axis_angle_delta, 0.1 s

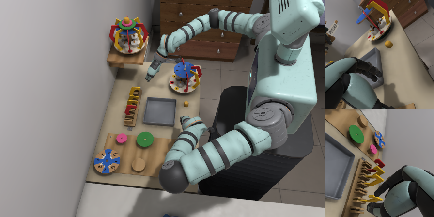R 518 -119 171, 28 -11 -95, 35 94 -1, 7, tips 12 26 104, 13 53 106, 5 36 62. L 290 77 91, 0 0 -100, -50 87 0, 65, tips 13 0 105, 18 -78 106, 4 -78 105. Base. Camera 243 674 1082, 15 -56 -81, -97 -25 0

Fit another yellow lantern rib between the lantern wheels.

right position: 4.2 1.7 -1.1; rotation: -0.12 -0.64 0.76 17.9; thumb: 0.0 0.0 0.0; index: 0.0 0.0 0.0; middle: 0.0 0.0 0.0
left position: 0.0 0.0 0.0; rotation: -0.86 0.49 -0.15 0.1; gripper: 6.5; thumb: 0.0 0.0 0.1; index: 0.0 0.0 0.0; middle: 0.0 0.0 0.0
base: 0.0 0.0 0.0
